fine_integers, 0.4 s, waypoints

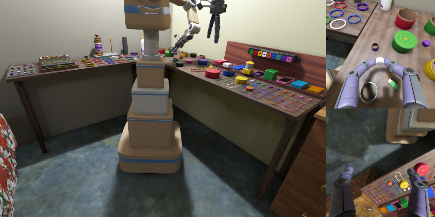R 307 -339 1035, 0 0 -100, 0 100 0, 126, tips 0 -74 146, 0 74 147. L 163 444 808, -52 50 -69, 62 78 9, 16, tips 0 15 146, 0 -18 147. Base. Camera 83 -1216 1142, 1 87 -49, 100 1 3
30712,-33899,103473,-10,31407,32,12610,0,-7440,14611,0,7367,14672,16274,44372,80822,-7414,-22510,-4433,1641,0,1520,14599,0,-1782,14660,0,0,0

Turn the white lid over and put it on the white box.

30711,-33877,103471,-9,31408,8,12610,0,-7436,14613,0,7361,14675,28644,43960,81609,-5208,-27402,-3657,144,0,1200,14478,0,-1400,14591,2,-2,-4
